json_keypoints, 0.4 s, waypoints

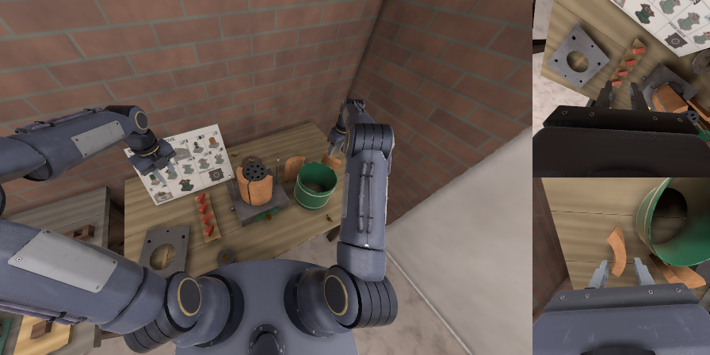R 633 -366 988, -1 0 -100, -49 87 0, 46. L 435 309 1107, 0 0 -100, 75 -66 0, 32. Base. Camera 46 -4 1593, 60 -4 -80, -6 -100 0
{"right": {"points": [634.1, -366.1, 1107.7, 648.6, -395.1, 987.6, 616.6, -337.8, 987.9]}, "left": {"points": [435.5, 309.6, 1227.1, 454.4, 292.0, 1107.1, 415.8, 326.3, 1107.1]}, "base": [0.0, 0.0, 0.000]}

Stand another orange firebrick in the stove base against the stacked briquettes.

{"right": {"points": [634.5, -366.4, 1103.2, 649.3, -395.5, 983.2, 618.2, -337.8, 983.3]}, "left": {"points": [426.6, 344.2, 1225.1, 446.5, 328.3, 1105.0, 406.2, 360.6, 1105.2]}}
